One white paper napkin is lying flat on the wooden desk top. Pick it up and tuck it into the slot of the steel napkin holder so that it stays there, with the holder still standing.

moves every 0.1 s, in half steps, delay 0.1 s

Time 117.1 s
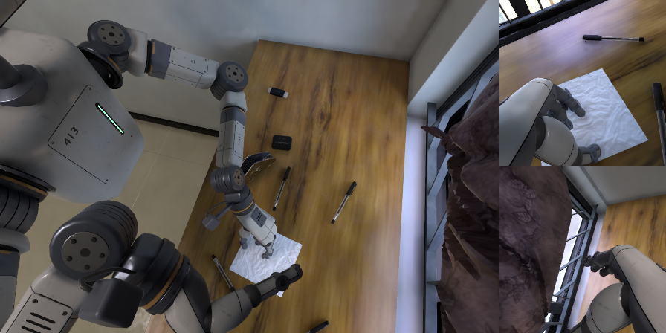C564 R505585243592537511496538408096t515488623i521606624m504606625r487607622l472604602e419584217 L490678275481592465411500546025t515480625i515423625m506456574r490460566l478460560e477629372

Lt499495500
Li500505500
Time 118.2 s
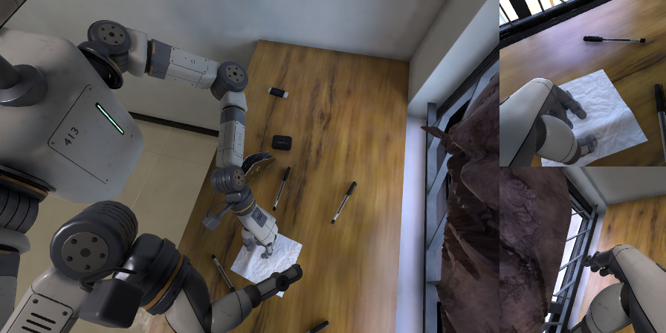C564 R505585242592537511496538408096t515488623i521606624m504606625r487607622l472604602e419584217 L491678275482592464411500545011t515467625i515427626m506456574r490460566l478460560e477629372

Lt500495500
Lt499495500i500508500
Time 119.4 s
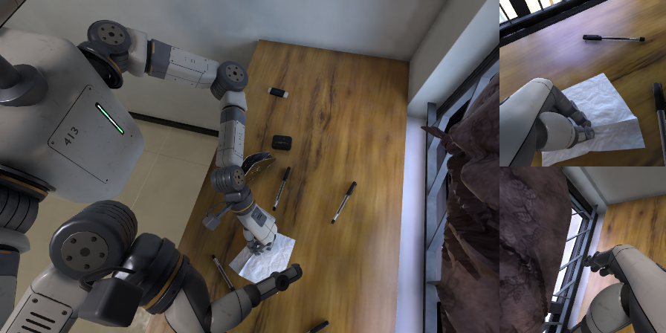C564 R505585243592537511496538408096t515488623i521606624m504606625r487607622l472604602e419584217 L490678275481592465411499546000t516456625i516443627m506456574r490460566l479460559e477629372

Lm500500497r500500497l500500497
Li503518493m500500497r500500497l500500498
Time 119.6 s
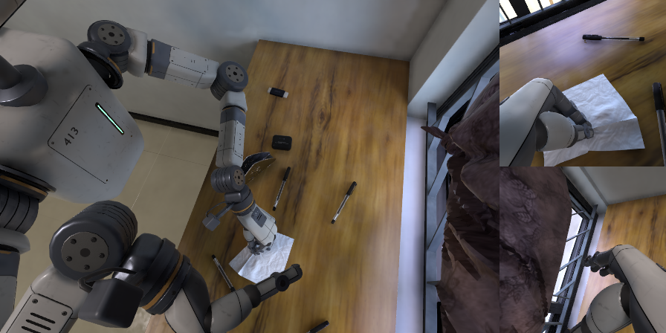C564 R505585243592537511496538408096t515488623i521606624m504606625r487607622l472604602e419584217 L490678275481592465411499546000t515455625i516446626m506456572r490460564l479460557e477629372

Lm500500497r500500497l500500498
L499510503m500500497r500500497l501499498
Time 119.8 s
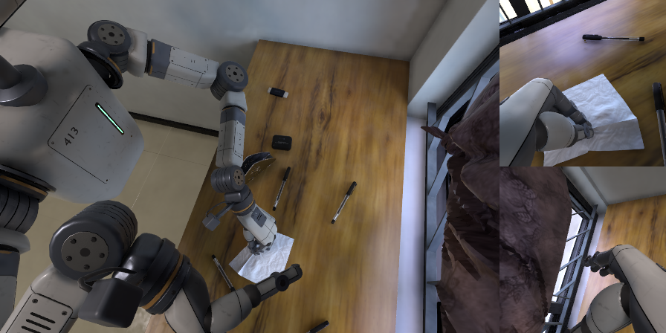C564 R505585243592537511496538408096t515488623i521606624m504606625r487607622l472604602e419584217 L490678275481592465411499546000t515455625i516446626m506456570r490460562l479460556e477629372

L498488505m500500497r500500497l501499498
L499458509m500500497l500499498
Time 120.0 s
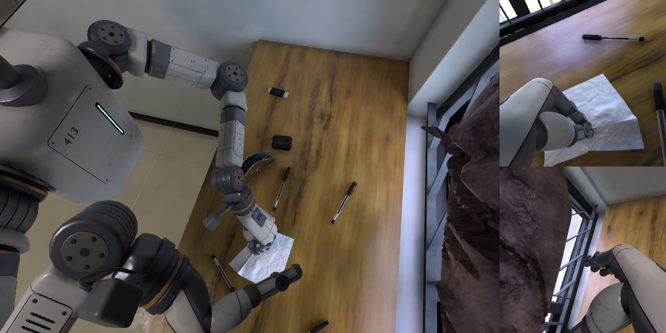C564 R505585243592537511496538408096t515488623i521606624m504606625r487607622l472604602e419584217 L490678275481592465411499546000t515455625i516446626m506456568r490460560l479460555e477629372

L502422510500502500500t502485495i503516494m500500497r500499497l500500498
L500404513500504500500t502483494i503518493m500500497l500500498e523450515
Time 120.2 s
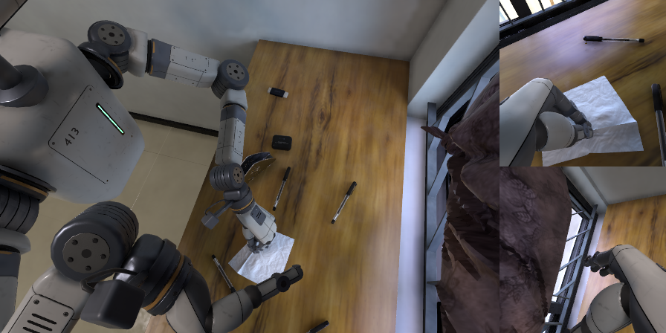C564 R505586242592537511496538408096t515488623i521606624m504606625r487607622l472604602e419584217 L490674276481592465411499545000t515455625i516446626m506456566r491460559l479459553e478627373

L500396513l500499498e524442512
L500398513500504500500m500499498r499499499
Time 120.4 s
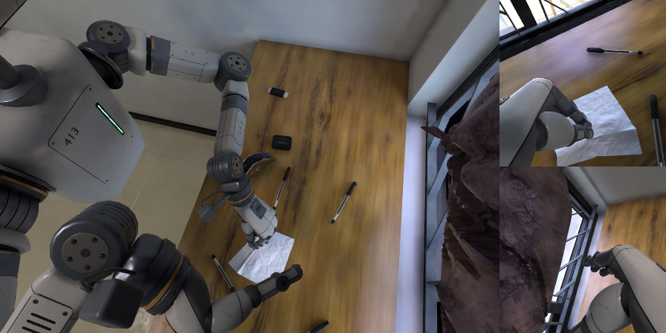C564 R505585242592537511496538408096t515488623i521606624m504606625r487607622l472604602e419584217 L490664278481592466412499547000t515455625i516446626m506456565r491459557l479459552e480622375

L501400519500504500500t500502499i500503499m500500503r499499503l500501503
L499400526500506500500m500501506r500500506l500502505
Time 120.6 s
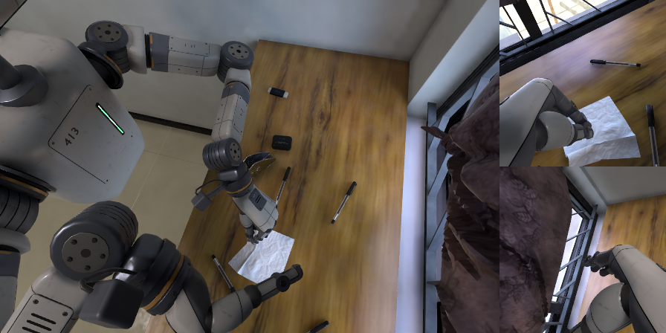C564 R505585242592537511496538408096t515488623i521606624m504606625r487607622l472604602e419584217 L490652279480592466412499548000t515455625i516446626m506455564r490459556l478458551e483616376

L499410543500510500500m500501507r500501507l501502506
L497422561500512500500t501494498i501508498m500500502r500500502l501500502
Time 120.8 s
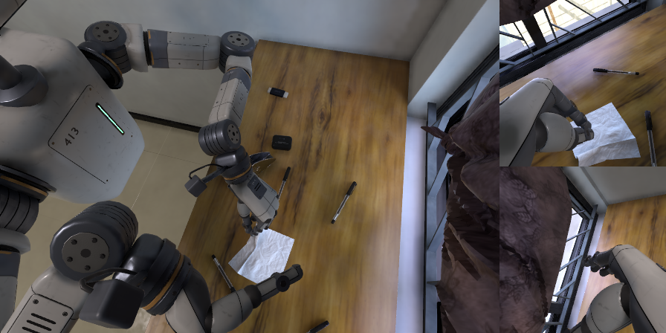C564 R505585242592537511496538408096t515488623i521606624m504606625r487607622l472604602e419584217 L490641282480592466413499549000t515458625i516446626m506456567r490459560l478460554e484610379

L497442578500516500500i501507498r500500499
L498464591502518499500m500500498l500499498e471476592
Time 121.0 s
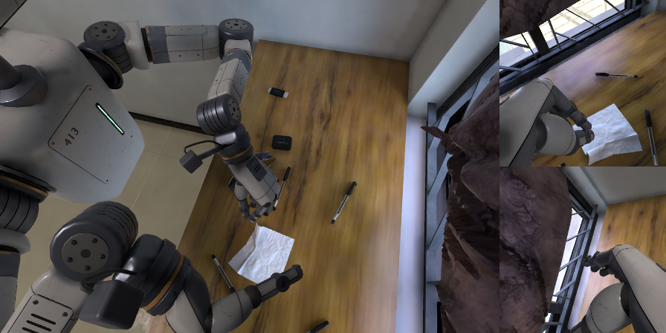C564 R505585242592537511496538408096t515488623i521606624m504606625r487607622l472604602e419584217 L489633289479592467415499553000t515458625i516447626m506456570r490459563l479461557e483606385

L499482599501520497500t501495498i501505498m500500499l500500499e456482604
L498494601501520497500
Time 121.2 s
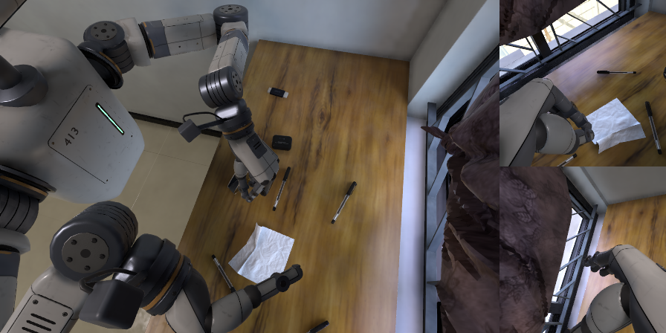C564 R505585242592537511496538408096t515488623i521606624m504606625r487607622l472604602e419584217 L489628299477592469419499559000t515458625i516447626m506456569r490459561l479460556e480603395

L498502597502520499500m500500501
L499502592502518499500m500500501
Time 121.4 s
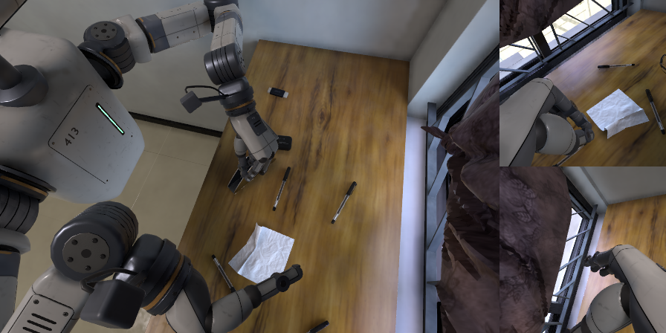C564 R505586242592537511496538408096t515488623i521606624m504606625r487607622l472604602e419584217 L488628310476593471424500565000t515458625i516447626m506456568r490459561l479460555e474602406

L498502580502516499500m500500499
L499502565502514499500m500500499
